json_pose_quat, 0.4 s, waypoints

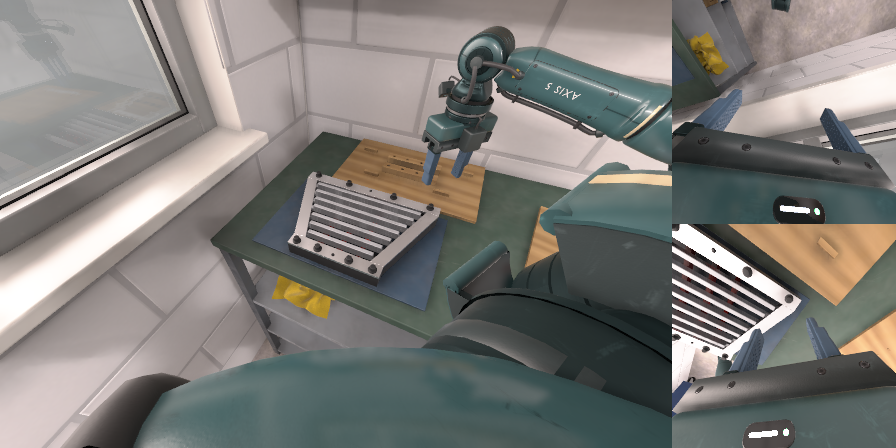R 325 -471 155, 0 -1 -100, -27 -96 1, 60. L 398 213 311, 0 0 -100, 0 100 0, 110. Base. Head -35 47. Camera 95 -46 472, 56 -39 -73, -57 -82 0
{"right": {"position": [0.325, -0.471, 0.155], "rotation": [0.003, 0.991, -0.134, 0.003], "gripper": 0.060}, "left": {"position": [0.398, 0.213, 0.311], "rotation": [0.000, 0.000, -1.000, 0.001], "gripper": 0.110}, "base": [0.000, 0.000, 0.000], "head": [-0.612, 0.820]}

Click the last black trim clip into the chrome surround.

{"done": true}
